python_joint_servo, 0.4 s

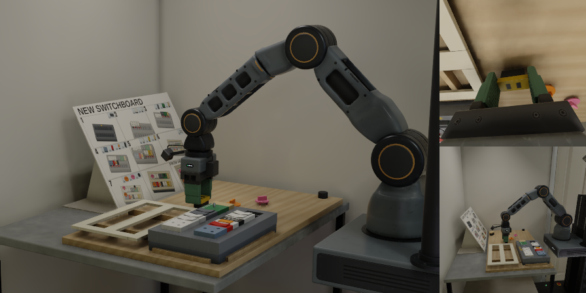R joints -4 37 93 0 50 -2, 556 31 53, 0 0 -100, 9 -100 0, 49. Torso joints 496. Base. Camera -374 1537 504, 49 -85 -18, -86 -50 1
arm.servo_j([-0.062, 0.639, 1.631, 0.003, 0.869, -0.034])
arm.gripper.move(0.049)
torso.move(0.496)
base.move(0.000, 0.000, 0.000)

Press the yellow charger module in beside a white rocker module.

arm.servo_j([-0.062, 0.626, 1.629, 0.003, 0.884, -0.034])
arm.gripper.move(0.038)
